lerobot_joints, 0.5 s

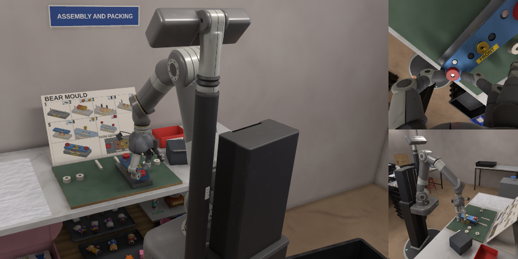R joints -32 9 -41 123 -9 60 32, 469 -50 66, 0 0 -100, 48 -88 0, 30, tips 0 -28 158, 30 124 157, 0 25 160, -30 124 157. Torso joints 596. Base. Camera -639 729 812, 67 -63 -38, -66 -75 6
{"j1.pos": -32.0, "j2.pos": 8.5, "j3.pos": -41.4, "j4.pos": 122.7, "j5.pos": -8.9, "j6.pos": 59.9, "j7.pos": 31.6, "grip.pos": 20, "thumb_x.pos": 0.0, "thumb_y.pos": -27.7, "thumb_z.pos": 157.9, "index_x.pos": 30.3, "index_y.pos": 124.4, "index_z.pos": 157.2, "middle_x.pos": 0.0, "middle_y.pos": 25.4, "middle_z.pos": 160.3, "ring_x.pos": -30.3, "ring_y.pos": 124.2, "ring_z.pos": 157.2, "t1.pos": 595.7, "forward.pos": 0.0, "left.pos": 0.0, "turn_left.pos": 0.0}

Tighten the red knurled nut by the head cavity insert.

{"j1.pos": -31.7, "j2.pos": 8.6, "j3.pos": -41.1, "j4.pos": 122.7, "j5.pos": -9.0, "j6.pos": 59.9, "j7.pos": 29.5, "grip.pos": 8, "thumb_x.pos": 0.0, "thumb_y.pos": -25.1, "thumb_z.pos": 156.6, "index_x.pos": 30.3, "index_y.pos": 120.7, "index_z.pos": 160.4, "middle_x.pos": 0.0, "middle_y.pos": 17.7, "middle_z.pos": 157.6, "ring_x.pos": -30.3, "ring_y.pos": 120.5, "ring_z.pos": 160.4, "t1.pos": 595.6, "forward.pos": 0.0, "left.pos": 0.0, "turn_left.pos": 0.0}
